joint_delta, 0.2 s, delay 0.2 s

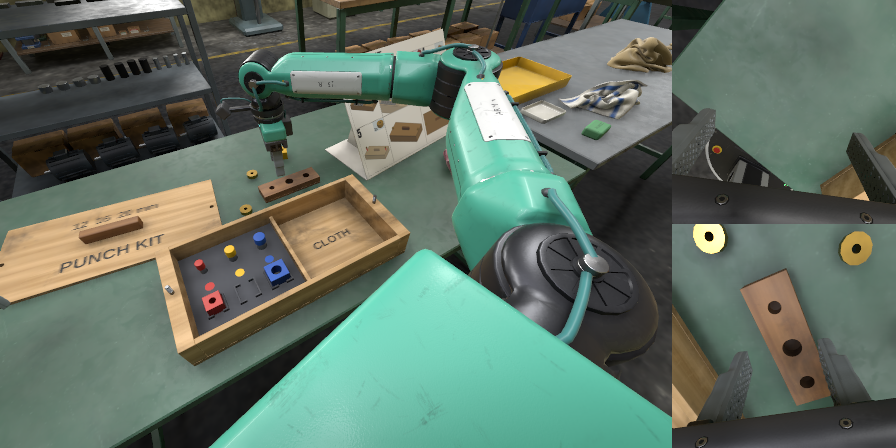R joints 94 53 -95 91 -87 87 -29, 632 -350 889, -1 1 -100, 91 -41 -2, 56. L joints 92 47 -79 114 97 -101 90, 518 205 978, -1 0 -100, 40 -92 0, 110. Torso joints 541. Base. Head -44 49. Camera 112 -54 1329, 48 -45 -75, -69 -73 0

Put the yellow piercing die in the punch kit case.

R485425493251505484374504 L502500501500502499500500 T498 B500500500 E501500
